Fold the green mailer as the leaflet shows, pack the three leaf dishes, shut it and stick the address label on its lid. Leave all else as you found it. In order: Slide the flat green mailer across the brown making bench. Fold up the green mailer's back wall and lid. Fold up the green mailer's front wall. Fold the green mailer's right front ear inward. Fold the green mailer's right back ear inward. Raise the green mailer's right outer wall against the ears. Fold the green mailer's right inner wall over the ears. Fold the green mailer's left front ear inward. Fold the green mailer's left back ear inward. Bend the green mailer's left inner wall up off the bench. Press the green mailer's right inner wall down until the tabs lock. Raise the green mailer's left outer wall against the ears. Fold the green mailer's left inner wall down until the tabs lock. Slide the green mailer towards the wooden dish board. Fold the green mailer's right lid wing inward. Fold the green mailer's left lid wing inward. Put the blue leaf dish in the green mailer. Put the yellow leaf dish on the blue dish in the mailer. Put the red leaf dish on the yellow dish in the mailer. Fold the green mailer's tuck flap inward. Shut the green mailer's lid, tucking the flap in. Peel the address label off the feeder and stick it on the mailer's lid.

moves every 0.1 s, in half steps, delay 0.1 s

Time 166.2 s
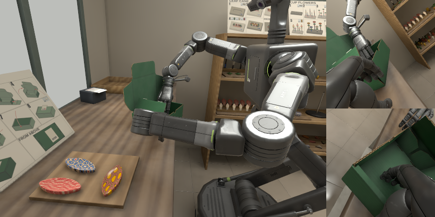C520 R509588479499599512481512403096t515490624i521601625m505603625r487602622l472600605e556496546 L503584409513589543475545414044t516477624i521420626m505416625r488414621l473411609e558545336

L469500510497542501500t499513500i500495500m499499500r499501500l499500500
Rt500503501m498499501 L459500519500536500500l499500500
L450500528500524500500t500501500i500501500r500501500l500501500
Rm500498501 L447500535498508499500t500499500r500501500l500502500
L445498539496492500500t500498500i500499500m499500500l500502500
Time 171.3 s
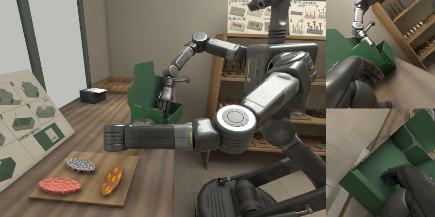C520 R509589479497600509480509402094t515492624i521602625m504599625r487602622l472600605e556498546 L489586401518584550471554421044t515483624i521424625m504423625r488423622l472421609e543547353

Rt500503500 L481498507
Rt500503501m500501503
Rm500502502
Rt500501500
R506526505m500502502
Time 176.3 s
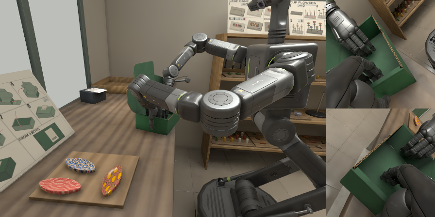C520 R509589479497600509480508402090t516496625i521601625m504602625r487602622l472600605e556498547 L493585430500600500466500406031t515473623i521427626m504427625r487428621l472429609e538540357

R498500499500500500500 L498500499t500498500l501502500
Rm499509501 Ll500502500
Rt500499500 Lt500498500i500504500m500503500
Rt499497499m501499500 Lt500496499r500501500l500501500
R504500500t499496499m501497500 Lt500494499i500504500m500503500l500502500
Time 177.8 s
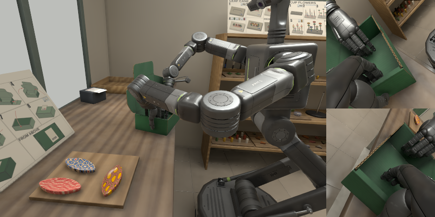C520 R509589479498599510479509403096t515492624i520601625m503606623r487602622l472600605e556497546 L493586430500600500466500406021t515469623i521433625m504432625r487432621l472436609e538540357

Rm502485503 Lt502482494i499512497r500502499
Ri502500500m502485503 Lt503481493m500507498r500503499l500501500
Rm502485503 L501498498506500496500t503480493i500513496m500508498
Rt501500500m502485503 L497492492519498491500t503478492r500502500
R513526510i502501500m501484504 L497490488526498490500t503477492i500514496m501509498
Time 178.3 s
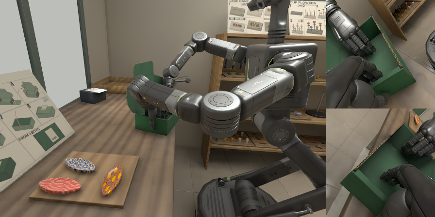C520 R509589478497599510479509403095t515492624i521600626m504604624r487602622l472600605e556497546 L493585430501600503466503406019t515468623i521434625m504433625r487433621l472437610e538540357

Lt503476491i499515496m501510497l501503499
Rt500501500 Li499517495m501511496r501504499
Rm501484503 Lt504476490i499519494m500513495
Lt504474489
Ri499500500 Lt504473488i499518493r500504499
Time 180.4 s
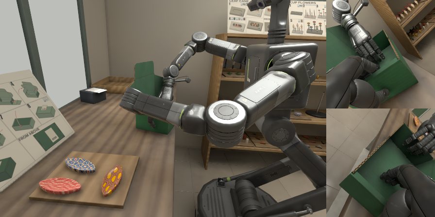C520 R509589478497600509480508402094t515492624i521601626m504601625r487602622l472600605e556497546 L492584429510595528468530410003t518462623i528444625m504442625r488440620l473437609e542545355

Rt500503501
Rt500504501 L499492502499498502500t505463478i501519491l502504499
L500500504489498506500
Rm500488503 L500508504476498509500
L503514503469498510500t502462478i491520490l500502500
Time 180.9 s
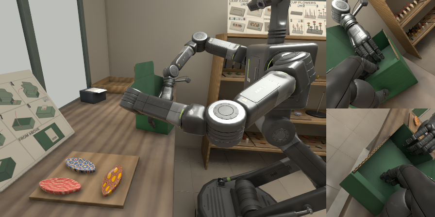C520 R509589478497600509480509402091t515495625i521601626m505601625r487602622l472600605e556497546 L492584429509596526468528410003t518462623i529444625m504443625r488440620l474438609e541545355

Rt501502500 L503518503466498513500i490521489
L503526503464500512500e485478509
Rt501501500m501488502 L500532504465500510500t503464479i497521490m501511495l500502500
L498532504475500506500
hold
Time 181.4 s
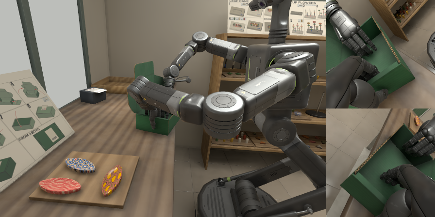C520 R509589478497599510480509403089t516497625i521601626m503601626r487602622l472600605e556497546 L493586429499600501467501406003t516461623i520443624m504442624r488441620l474440609e538540356

Rm503489502
Lt505464479i503520491r500502500l499501500
Rt500501501i500501500r500499500l500499500
R507518508510508492500i500499500m502497501r500497500 L496526498499498497500
R509502500509522489500t500506501m501497501r500495500l500498501 L498520499502496496500r501503499l500502500
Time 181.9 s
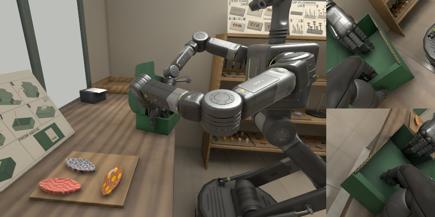C520 R509589478497599510479509403090t515496625i521601626m503601625r487601622l473598606e556497546 L493586429497600497466496406003t516461623i516443624m504442624r487441620l473441609e538539357

R509492495509530489500t500520501i499494502m501493501 L500514500504496495500
R507488494507526490500t501536499i499487503m501488501 L502508501504496495500
R505488498504518495500t502544493i499481502m500485500 L504506502503496497500
R504490500501508498500i500484501
R504494500497502501500t504534486i500481496m500481497r500496500l499498501
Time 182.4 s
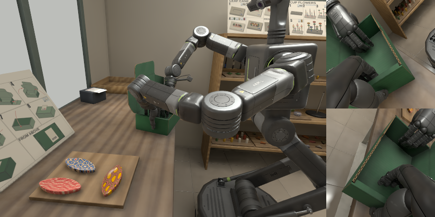C520 R511588479505599513463514408048t515523625i520582629m504589626r487597622l473597606e556489542 L493586428499600500468499405003t516462623i517444624m504443624r488441620l473442609e539539355

R505494498495500502500t503525490i500489496m500485498r500491500l500494503
R505496498494500504500t503519493i500496497m500491499
R503496497494500504500t501506498m500499501r500490500l500492502 Lt506462478i503518492m500509496l500502499
R503496499494500504500t501490501i501508500m500504501r500490500l500490501
R504498502494500504500t501488502i501507500m500503501r500491500l499493500
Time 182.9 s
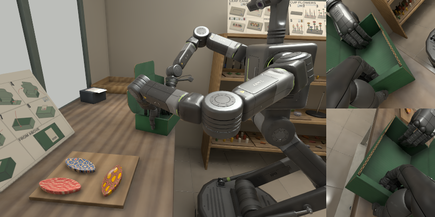C520 R512588480504599509462510408028t514529623i520570625m504574624r487585622l473587609e558489544 L493585428499600500468499405003t516462623i517444624m504443624r488442620l473442609e539539355

R506498505495500502500t501488501m500502501r500494500l500494500
R505500509495500502500t501496501i500500501r500499500l499500500
R503500508t500500501i499500500r500496500l500496500 Li503521490m502510495
R504502506497500501500t501514498i500494499m500497499r500494500l500493500
R504502506497500501500t500503500i500496500m500497500r500498500l500499500
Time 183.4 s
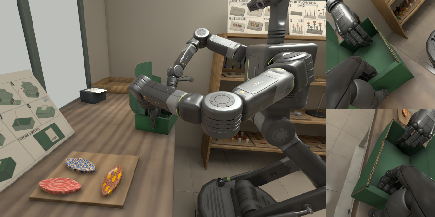C520 R513588481502600506462506408043t515518625i521576625m504577625r487576622l472579609e559491548 L493585429499600500468500405003t517461623i519443625m504443624r488442620l473443609e539540355

R506502507496500500500t500504500i500495500m500495500r500495500l500496500
R506502507t499501501i500496501m500491501r500495500l500496500
R506502507497500501500t500504500i500495500m500495500l500492500
R504500506497500503500t500504500i500495500m500495500r500495500l500490500
R504500506t500505500i500494500m500494500r500495500l500495500
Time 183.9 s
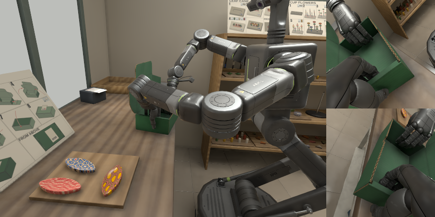C520 R513589482501600503462503408027t515526625i521567626m504568625r487569622l472570609e560493550 L493585429499600500469500405003t518461623i520443625m505443624r488442620l473443609e539540355

R505500504497500501500i500495500m500495500r500495500l500495500 Lt503464479i499522489l501500500
Rt500505500m500496500r500496500
Rt500510497i500494498m500497499r500497500
Rt500502500i500499500m500498500r500498500
Rt500499500i500496500m500495500r500495500l500494500
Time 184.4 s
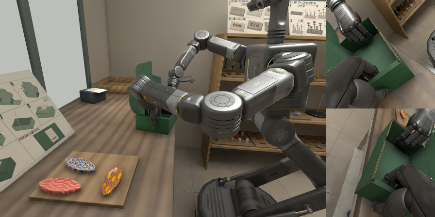C520 R514589483501600502462502407011t515534624i521559625m504561625r487562622l472564609e561494552 L493585429499600500469500405003t518461623i522443625m505443624r488442620l474442609e539540355

Rt500498501r500495500
Ri500495500m500495500r500495500l500494500
Ri500495500m500495500r500499500l500498500
Ri500495500m500494500 Li498523488m500511495r500502500l501500500
Rt500503499i500496500m500499499r500499500l501499499
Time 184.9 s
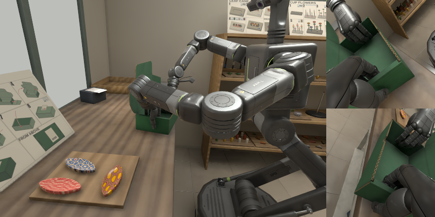C520 R514589483501600502462502407008t515531625i521554626m504555626r487558622l472558610e561494552 L493585429499600501469500405003t518460623i522443625m505443624r488442620l474442609e539540355

Rt502520493i499492496m500495496r500497499l501497499 Ll499500500
Rt504535484i499484491m501491494r501495498
Rt506542477i499479488m501487493r501493497
Rr501494498l500497499
hold
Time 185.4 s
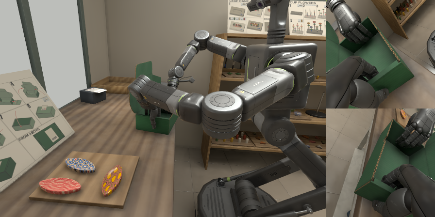C520 R514589483501600502463502407003t515535624i522552624m504554625r488556621l473557609e561494552 L493585429499600500469500405003t518460623i520443625m505443624r488442621l473442609e539540355

Rt506540478m501488494
Ri499479489 Li500522489r500503499l500501500
Rr501494497
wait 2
R498498504 L502506501
R487498518500498500500 L497504512498496499500
R475498537500494500500 L491502529498492499500
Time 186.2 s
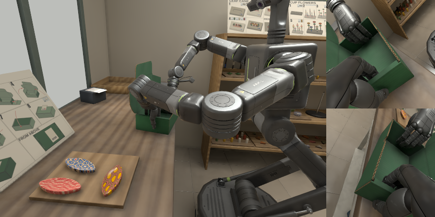C520 R513589483501600502463502407003t515535624i522552624m504554625r488556621l472557609e561494552 L493585429499600500469500405003t518460623i519443625m505443624r488443621l473443609e539540355

R463498553500490500500 L486502546498488499500
R458498562498490499500 L482502553500486500500
R459496561498490499500 L483502552500486500500
R466496551499492502500 L487502543500488500500
R479496532499494502500 L493502525
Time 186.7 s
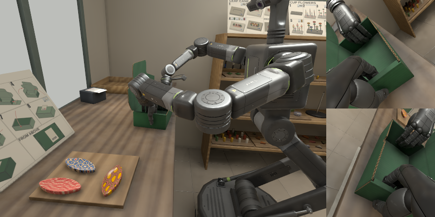C520 R505589495501600501472502404003t515535624i522552624m504554625r488556621l472557609e564504559 L489585440500600500477500403003t518460623i519442625m505443624r488443621l473443609e535540362

R492498514 L498502510
R499498502500502500500
hold
Lt503465480r501503499l501501500
hold
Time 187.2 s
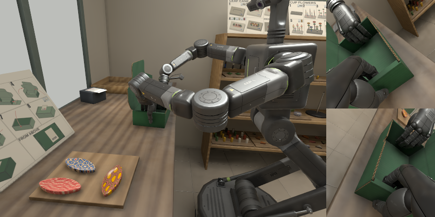C520 R503589498500600502473502404003t515535624i522552624m504554625r488556621l472557609e564506560 L488585443499600500479500402003t518460623i519442625m505443624r488443621l473443609e534540365

B503500504
B513500516
B527500533
B540501548
B548502556
Rt507540478m500489495l501496499 B551502559
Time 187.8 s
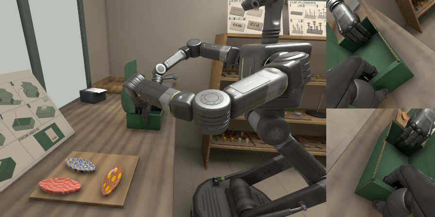C520 R490589489500600501481501402003t515535624i522552624m504554625r488556621l472557609e546506556 L481585433499600500487500401003t518460623i519442625m505442625r489443621l474443609e532541359

B547501555
B538501546
B526501532
B511501515
hold
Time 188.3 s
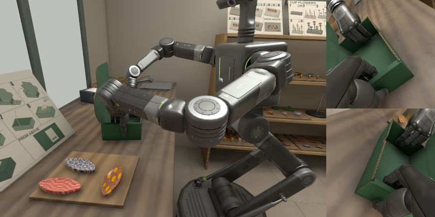C520 R462589466500600502499502400003t515535624i522552624m503554625r488556621l472557609e506506542 L463586409500600500505500400003t518460623i519442625m505442624r489443621l474443609e528540345

hold
hold
hold
R496500500 Lt502465480m500511494l502501499
hold
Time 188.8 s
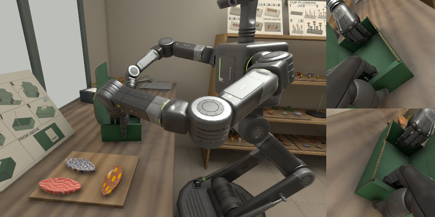C520 R463589466500600502500502400003t515535624i522552624m503554625r488556621l472557609e506506541 L464585408499600500505500400003t518460623i519442625m505442625r489443621l474443609e528541345

hold
R502498501500500500500 L502498501500500500500l500499500
R502498501e495486487
Re496470480 L502498501
Re495460473 Ll498499500
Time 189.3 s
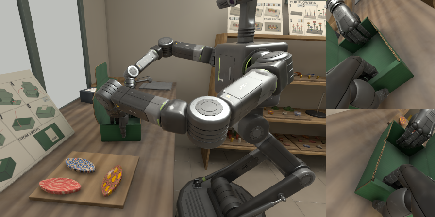C520 R463589466500600502501502400003t515535624i522552625m503554625r488556621l472557609e505506541 L463585408500600500505500400003t517460623i519442625m505443624r489443621l475442608e528541345

Re495460472
R503498499e494464469
Re496466470
hold
hold
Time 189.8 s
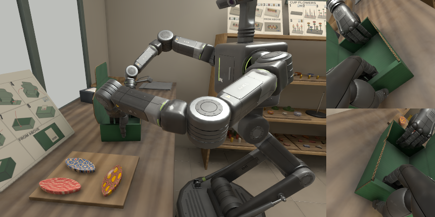C520 R463589466500600502501502400003t515535624i522552624m503554625r488556621l472557609e505497534 L463585408500600500505500400003t517460623i519442625m505443624r489443621l473442608e528541345

R502498501500504500500
hold
hold
R502498501500500500500t507538481i498482491m501490495r500495498 Lt502469484i501521490m500510495
Rt503518494i499492497m501496498r500498499l500499500 Lt500485494i500510496m500505498r500501500
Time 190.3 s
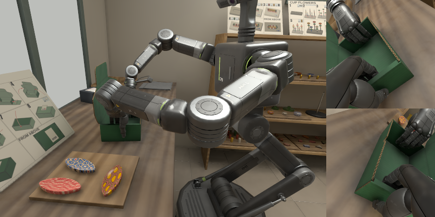C520 R463589466500600502500502400003t515535624i521552624m503554625r488556621l472557609e504495533 L463585408500600500505500400003t517460623i519442625m505443624r489443621l473442608e528540345

Rt500499500i501500500m501500500r500501500l500501500 Lt501500500i501500500m501500500r500499500
Ri501501500m500501500 Lt501501500i502499500m500499500l500499500
Rt500499500i500501500m500502500r500502500l500502500 Lt500501500i501498500m500498500r500498500l500498500
R502498501t500499500i500502500m499502500r500502500l500503500 Lt500501500i500498500m500498500r500497500l500497500
Rt500497499i500504499m500504499r500504500l500504500 Lt500503500i500497500m500496500r500496500l500495500
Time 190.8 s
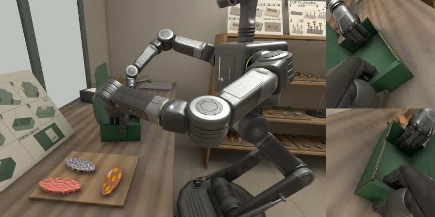C520 R463589466500600502500502400008t515532624i522554625m503556626r488558621l473559609e504496533 L464585408500600500505500400008t517463623i519440625m505440625r489441621l473440608e528540345

Rt500492500i500511500m500510500r500509500l500510500 Lt499512500i501490500m500491500r500490500l500490501
Rt500491500i499513500m501512500r500510500l500511500 Lr499492501l500491501
Rt500495501i499510501 Lt498508501i501495501l500494500
Lm499498501l500497500
Rt500501500m500501500 Lt499501501i501501500r500499500
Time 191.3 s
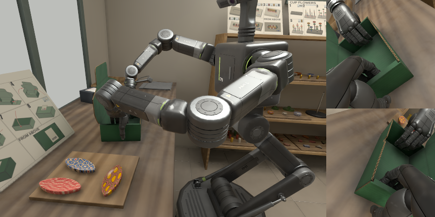C520 R463589466500600502500502400030t515523624i521568625m504569625r488569621l473571609e504496533 L464586408500600500505500400029t516475624i520430626m505431625r488431622l473429609e528540345

R502496501 Lt500501500i501500499r500499500
R490468502497496501500 L500496504496498500500t500506500i501494500m500495500r500494500l500494500
R474430504493490501500t500501500m500499500l500499500e504508520 L499496508491496500500t500501500i500499500m500499500r500499500l500499500
R473394507488496501500e516502542 L498496514487494499500t500505500i500495500m500495500r500495500l500495500
R487386514487510501500i500499500e529490557 L498496514487494499500t500501500i500499500m500499500r500499500l500499500
R499406537482524501500t500503500i500498500m500499500r500499500e541488574 L498494514487494499500t500506500i500494500m500494500r500494500l500494500
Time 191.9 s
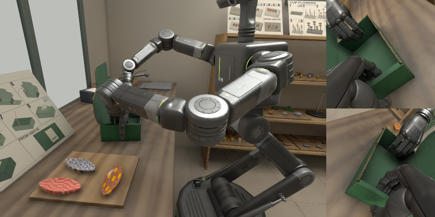C520 R459579466500600498503498400029t515525624i521569625m504569625r488569621l473571609e506496537 L463586409500600496508496400036t515479624i521428625m504428626r488427622l473425609e527539346

R500440568477530503500t500501500i500499500r500500501e555502593 L499494513487494501500t500501500i500499500m500498500r500498500l500499500
R497476593472532503500t500504500i500498500m500499500r500498500l500499500 L498498514486492498500t500506500i500495500m500495500r500495500l500495500
R496484601472530505500t500501500i500499500m500499500r500499500 L497496516486492498500t500501500i500499500m500499500r499500500l500497500
R492490595472530505500t500499500m500499500r500499500 L499506513t500506500i500494500m500495500r500495500l500495500
R484488583473530505500t500499500r500499500l500499500 L499518506496498500500t500501500i500499500m500499500r500499500l500495500
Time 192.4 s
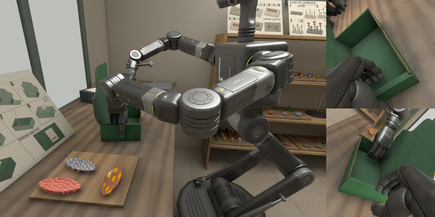C520 R458565481495598480482479404024t515528624i521566625m504568625r488568622l473570609e519497558 L462585412502599485513485402047t515484624i521422625m504422626r488422622l472419610e523536350

R466488559473532507500m500499500 L500528500t500506500i500495500m500495500r500494500
R448492533475532511500m500499500r500499500 L503532499t500510500i500491500m500491500r500490500l501496500
R429494507475530511500 L503524499t500512500i500488500m500488500r500488500l501495499
R415498490476530513500t500501500i500499500m500499500r500499500l500499500 Li500487500m500488500l500495498
R410500477476530513500t500503500i500498500r500499500 L503520499i500485500m500488500l499495498
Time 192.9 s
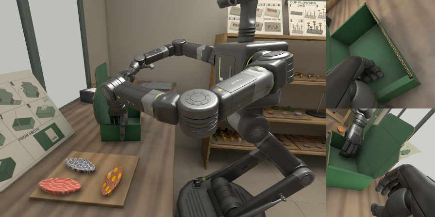C520 R448563493481591462461458418024t515527624i521566625m504566625r488567622l473569609e528507569 L462588413502599484514484402062t515495624i521419625m504416625r487410622l473411609e523538351

R416500468476530513500t500501500i500499500 Li500483499m500488500
R442500449480520511500t500504499i500498499m500499499r500499500l500498500 Li499481499m500489500
R476502428t500499500i500499500m500499500l500499500 Li499479498m500490500
R519504434496500505500t500500501r500499500 Li499478498m500491501
R554502463t500499501 Li499477497m500493501
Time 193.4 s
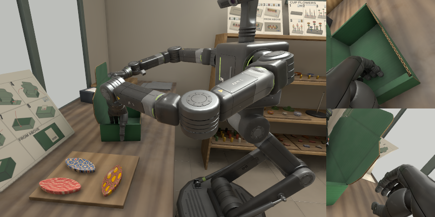C520 R431563484466582453452442434019t515530624i521564625m504565625r488566622l473567609e521518563 L462588413502599485514485402072t515499624i521417626m504407624r487407622l473409609e523538351

R576504486499504502500 Li499476496
R580502484500508500500 Li499476495
R570502462500514500500 Li499479495
R557498442500518500500 Li500488497m499494501
R540494426500526500500 Li500501500m499493502
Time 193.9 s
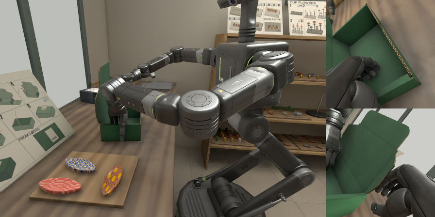C520 R446564476463581454449441437020t515529625i521564625m504565625r488565622l473567609e526517568 L462589414501599486514485402083t515499624i520393622m504409624r487407622l473409608e523539351

R522492418500532500500i500501500 Lt500491500i501499499m500500502r500497500l500494498
R501494419500536500500 Li501500500m500502502
R486496425500536500500 L504518495i501500501l500496498
R483496446500528500500 Lt500495500i500503502m500503501r500501500l499499500
R490498469 Lm500504502r500502500l499500500
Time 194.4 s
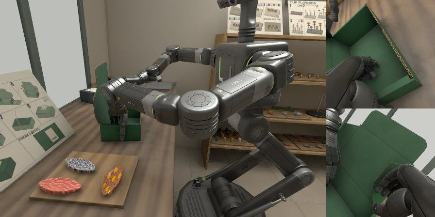C520 R450563460452581465435441452019t515529625i521564625m504563625r488565622l473567609e517517559 L462589414501599485514486402077t515493624i521390621m504411624r487404622l473405607e523539351

Li500503501
Lt500497501
Rm501503501
R494498493500504500500
R486498483500516500500
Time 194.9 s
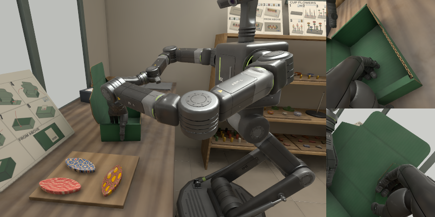C520 R448563456450581468432441457019t515529625i521564625m504563625r488565622l473567609e513517554 L462589414501599486514486402075t515492625i521393623m504411624r487406622l472405607e523539351

R476500471500528500500e464498449
R468502468502534501500m500504501e458502433
R482500477503530499500
R529494498502510496500m499504502
R578490518502490495500e523486541
